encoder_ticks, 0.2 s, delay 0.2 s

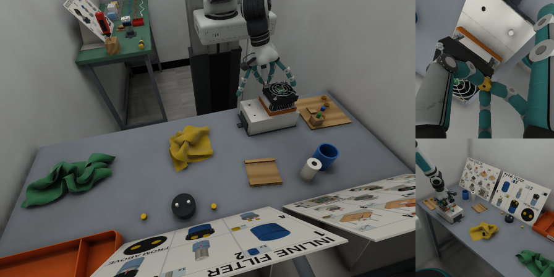R joints -5 9 144 40 18 166, 421 78 151, 21 21 -96, -93 34 -13, 14, tips 0 -15 131, 99 -32 140, 9 11 131, -9 13 133, -89 -29 145. Torso joints 774. Base. Camera 979 -234 578, -64 9 -76, 20 98 -6
1996,2147,3691,2501,2249,3942,14,0,-15,131,99,-32,140,9,11,131,-9,13,133,-89,-29,145,774,0,0,2048

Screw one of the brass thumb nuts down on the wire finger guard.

1998,2150,3688,2502,2252,3635,17,0,-17,132,100,-32,140,10,13,131,-9,13,132,-89,-29,146,774,0,0,2048
